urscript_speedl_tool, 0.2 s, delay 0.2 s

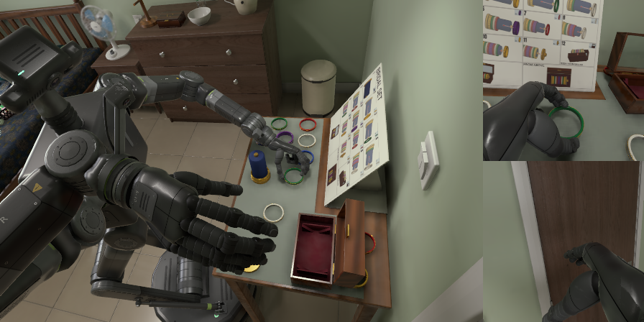R -51 321 190, 83 56 9, 38 -43 -82, 96, tips 15 -12 123, 21 106 124, 4 106 125, -13 107 122, -28 104 102. L 23 879 647, 8 73 -68, -100 8 -3, 58, tips 16 -9 124, 23 -78 125, 6 -88 125, -9 -40 59, -21 -40 54. Camera 915, -14 76 63, 98 18 0

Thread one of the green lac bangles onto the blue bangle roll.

speedl(in_tool([0.001, -0.002, -0.001, 0.00, 0.00, 0.00]), a=5) # right
rq_move(0) # right
set_thumb([0.000, 0.000, 0.000]) # right
set_index([0.000, 0.000, 0.000]) # right
set_middle([0.000, 0.000, 0.000]) # right
set_ring([0.000, 0.000, 0.000]) # right
set_little([0.000, 0.000, 0.000]) # right
speedl(in_tool([0.123, 0.019, -0.192, 0.19, -0.03, -0.20]), a=5) # left
rq_move(133) # left
set_thumb([0.000, 0.007, 0.000]) # left
set_index([0.000, 0.000, 0.000]) # left
set_middle([0.000, -0.005, 0.000]) # left
set_ring([-0.001, -0.006, 0.008]) # left
set_little([-0.002, 0.001, 0.005]) # left
